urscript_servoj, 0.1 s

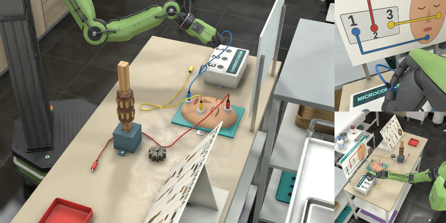R joints 21 27 90 -58 81, 657 -386 131, 64 20 -74, 41 -91 10, 2, tips 18 35 106, 18 58 108, 7 45 63, -10 43 56. Torso joints 711. Base. Camera 184 -1967 1155, 13 76 -64, 99 -17 0
servoj([0.3637, 0.4647, 1.5652, -1.0202, 1.4107])
rq_move(250)
set_thumb([0.018, 0.035, 0.106])
set_index([0.018, 0.058, 0.108])
set_middle([0.007, 0.045, 0.063])
set_ring([-0.010, 0.043, 0.056])
set_torso([0.711])
set_base([0.000, 0.000, 0.0000])

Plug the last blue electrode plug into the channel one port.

servoj([0.3965, 0.4040, 1.4303, -0.7764, 1.5078])
rq_move(255)
set_thumb([0.019, 0.043, 0.102])
set_index([0.020, 0.051, 0.104])
set_middle([0.007, 0.045, 0.064])
set_base([0.000, 0.000, 0.0004])
